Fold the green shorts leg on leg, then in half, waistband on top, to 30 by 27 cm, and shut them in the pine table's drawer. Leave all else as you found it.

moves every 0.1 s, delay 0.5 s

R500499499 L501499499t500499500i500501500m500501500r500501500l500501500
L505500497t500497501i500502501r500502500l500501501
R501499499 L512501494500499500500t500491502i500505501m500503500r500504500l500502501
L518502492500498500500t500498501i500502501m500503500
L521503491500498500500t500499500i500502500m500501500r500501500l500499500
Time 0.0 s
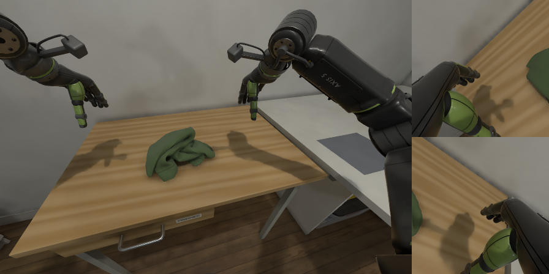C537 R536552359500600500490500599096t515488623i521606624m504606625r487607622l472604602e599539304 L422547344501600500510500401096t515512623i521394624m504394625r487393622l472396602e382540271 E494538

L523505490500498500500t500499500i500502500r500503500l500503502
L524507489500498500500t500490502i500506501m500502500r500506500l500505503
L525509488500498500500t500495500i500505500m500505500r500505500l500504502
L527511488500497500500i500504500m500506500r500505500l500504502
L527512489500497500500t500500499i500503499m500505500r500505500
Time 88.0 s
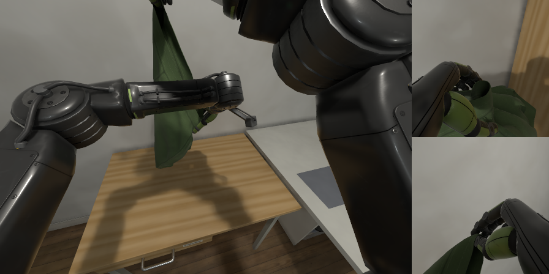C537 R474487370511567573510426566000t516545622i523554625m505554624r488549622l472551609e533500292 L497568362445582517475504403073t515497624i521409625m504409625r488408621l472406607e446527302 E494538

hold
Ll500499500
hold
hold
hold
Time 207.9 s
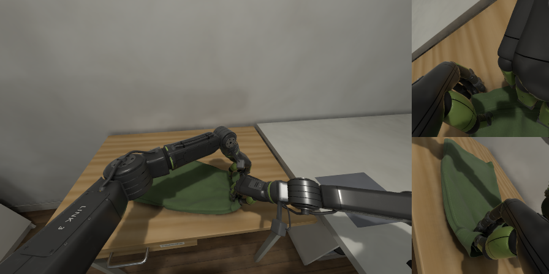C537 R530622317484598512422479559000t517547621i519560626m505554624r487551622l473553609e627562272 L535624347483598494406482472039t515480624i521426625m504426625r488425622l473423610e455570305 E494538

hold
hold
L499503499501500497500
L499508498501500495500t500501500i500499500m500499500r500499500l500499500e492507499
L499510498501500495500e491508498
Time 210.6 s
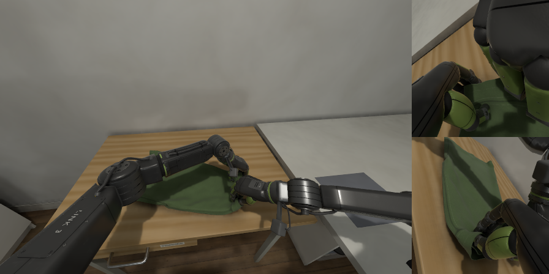C537 R530622317484598512422479559000t517547621i519560626m505554624r487551622l473553609e627562272 L535630346492600498404492472010t516459619i520437623m504431623r487429622l473427609e450575304 E494538

L497500498499500502500t500498500i500505499m500503500l500503500
L497499498t500496499i500506499m500503500r500503500
L497500499500500502500t501492497i500508498m500504499r500503500l500502500
L496500499499500503500t501487495i500511497m500505499l500502500
L497500498499500503500t502486494i499512496m500505499r500503499l500502500
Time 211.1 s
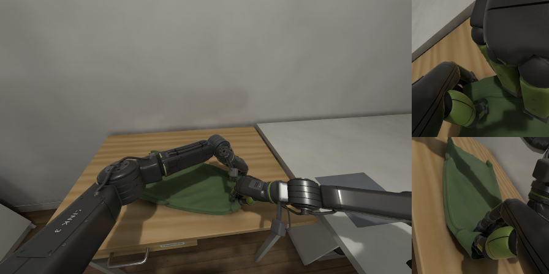C537 R530622317484598512422479559000t517547621i519560626m505554624r487551622l473553609e627563272 L534630346490599497405489472004t516456619i521438624m504436623r487436622l473435609e450575304 E494538

L497500498499500503500t502485493i499513495m500505498l500502500
L497500499499500504500t502484492i499515495m500506498r500503500l500502500
L497501499499500505500l500502500
L497501499499500506500t502483492
L496501498499500505500i500515495m501506498r500502500l499502500
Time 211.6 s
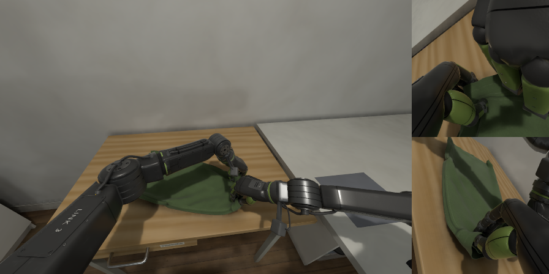C537 R530622317484598512422479559000t517547621i519560626m505554624r487551622l473553609e627563272 L533630346485599496405485472001t517455620i521439624m504440624r487440622l473439609e451574305 E494538

L496502498499500504500t502482492i500516495
R499498499 Lm500507498r500502499
Lt502481491i499516494l500501500
Li499517494r500502499l500502500
Lt502480490m501507497r500502500
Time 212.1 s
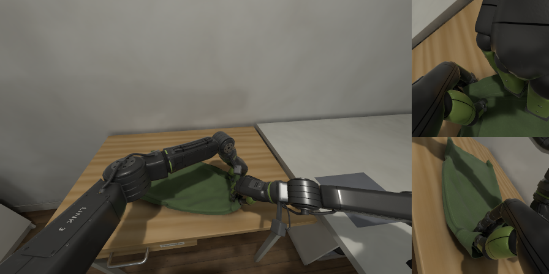C537 R530622317484598512422479559000t517547621i519560626m505554624r487551622l473553609e627563272 L532630345477597494407477473000t516455620i520440625m504441624r487443622l473441609e455572305 E494538

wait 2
R498496499 L496498499i499517493m500507497
R496493499 L493493499500500500500
R495489499499499499500 L492487499500501498500t502479490
R494487499499499498500 L492483499501501498500i498518493r500501500l500501500
R493486499499500498500 L492480499501501498500m501507497
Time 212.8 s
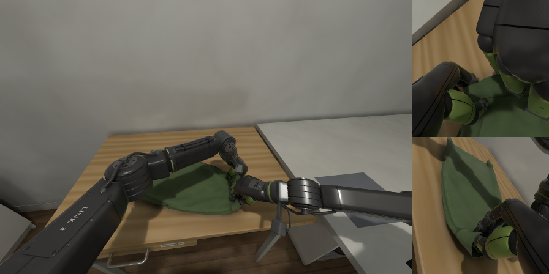C537 R530622317484598512422479559000t517547621i519560626m505554624r487551622l473553609e627562272 L531630345476597493407475473000t517456621i521440625m504442624r487446622l472444609e455571305 E494538

R493486499499500499500 L492479499501501498500r500501500
R494485499499499499500 L491479500501501497500i500519493
R494485499499499498500 L491480500e489488502
R493486499499500498500 L491481499500501498500
R494487499499500498500 L492482499500501498500m500508497r500501500l500501500
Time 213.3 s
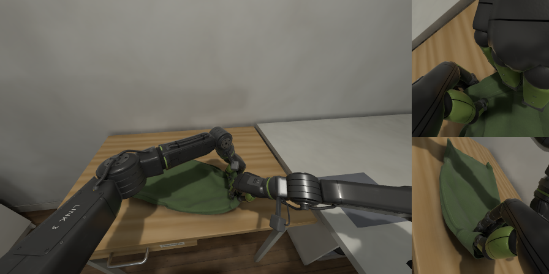C537 R528617317486598511421482558000t517547621i519560626m505554624r487551622l473553609e626561274 L528623345478597494406477474000t517455621i520440626m504443624r487446622l472445609e450569306 E494538

R495489499 L493485499500501498500t501478489
R496491499499499499500 L495487499
R497495499 L497492499
R498497500500500500500 Li498520492
hold
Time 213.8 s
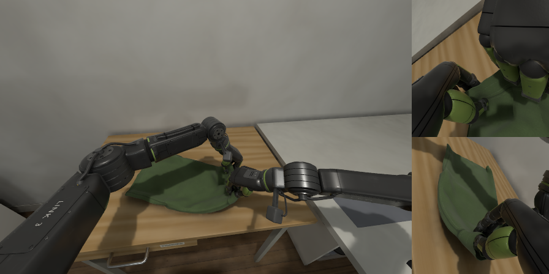C537 R526610317488599509420485558000t517547621i519560626m505554624r487551622l473553609e624559278 L524613345482598495405481475000t517455621i521440626m504443625r487447622l472445609e443564306 E494538

R499499499
hold
hold
R495493499 L496492500501500499500
R489487500500500499500 L492485501501500498500
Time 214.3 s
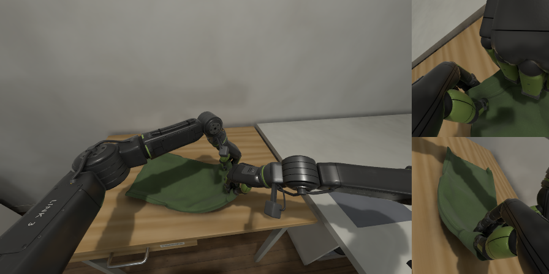C537 R525608317489599508420486558000t517547621i519560626m505554624r487551622l473553609e623558280 L523610345483598495405482476000t516455622i519440626m504445624r487448622l472446609e442563306 E494538

R484482500499499498500 L488480502501501497500
R482480501 L486478503501501496500
R480479501499499498500 L484476503501501496500
R478479501499499498500 L482476502501501497500
R475479501499499498500 L480478502501501497500
R472480501498499498500 L477480502500502496500
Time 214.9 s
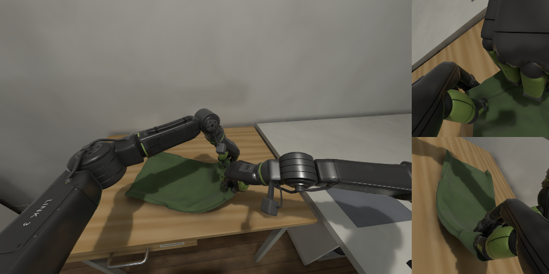C537 R522604317490599508419487558000t517547621i519560626m505554624r487551622l473553609e622557282 L521606346485599496404484476000t516455622i519440626m503445624r487448622l472446609e440562306 E494538

R470482501498498498500 L474481502500503497500
R469483502499498498500 L472482502501503497500
R468484502499498498500 L471483502501503498500e479493494
R468484501499497498500 L470484501500504498500
R469486501499497498500 L471486501500504498500
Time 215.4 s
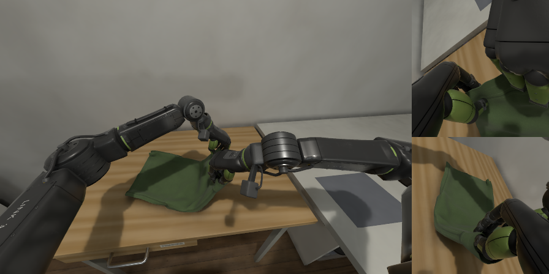C537 R509593318493600505418492556000t517547621i519560626m505554624r487551622l473553609e609551298 L511594348492600498403492478000t516455621i519439626m503445625r487448622l472446609e429559305 E494538

R470488501499498498500 L471489501500503498500
R472490501499498499500 L472491500500503498500
R474492501499498499500 L474493500500502498500
R477494501 L478495500500502498500
R481495500500499499500 L481496499500502499500
